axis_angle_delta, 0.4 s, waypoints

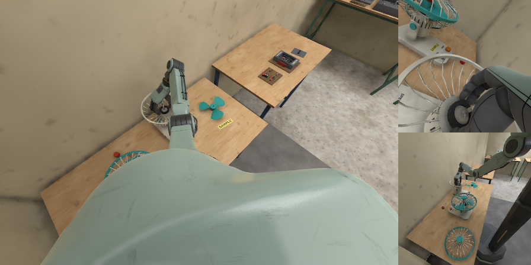R 674 -53 176, 1 0 -100, -14 99 0, 59, tips 20 17 149, 31 95 149, 9 95 149, -13 48 80. Base. Camera 88 -26 915, 42 -19 -89, -40 -92 0

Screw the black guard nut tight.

position: 0.0 -0.1 -0.1; rotation: -0.02 0.30 -0.95 2.0; gripper: 3.3; thumb: 0.0 1.1 0.0; index: 0.0 -1.1 0.1; middle: 0.0 -1.1 0.1; ring: 0.0 0.0 0.0
base: 0.0 0.0 0.0
